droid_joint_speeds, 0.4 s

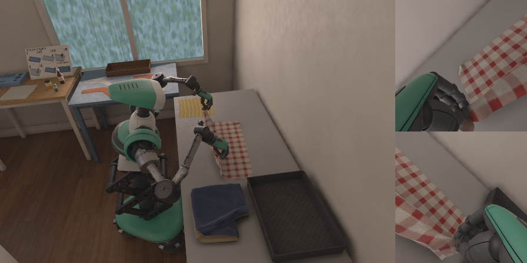R joints 73 69 -34 127 72 -92 42, 485 -243 167, -5 1 -100, 99 10 -5, 0, tips 16 48 120, 20 59 126, 4 56 125, -13 52 122, -27 54 109. L joints 112 75 -78 127 79 -81 46, 485 236 160, -6 2 -100, -99 11 7, 0, tips 18 -47 121, 22 -59 126, 4 -53 124, -13 -51 121, -28 -53 109. Torso joints 149. Base. Camera 292 -1284 1173, 6 78 -62, 99 -13 -6

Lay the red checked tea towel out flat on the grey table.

[-0.21, 0.21, 0.00, 0.20, 0.14, 0.05, 0.10, 1.00, 0.000, 0.000, 0.000, 0.000, 0.000, 0.000, 0.000, 0.000, 0.000, 0.000, 0.000, 0.000, 0.000, 0.000, 0.000, -0.10, 0.12, -0.03, 0.18, 0.09, -0.07, 0.05, 1.00, 0.000, 0.000, 0.000, 0.000, 0.000, 0.000, 0.000, 0.000, 0.000, 0.000, 0.000, 0.000, 0.000, 0.000, 0.000, 0.000, 0.000, 0.000, 0.000]
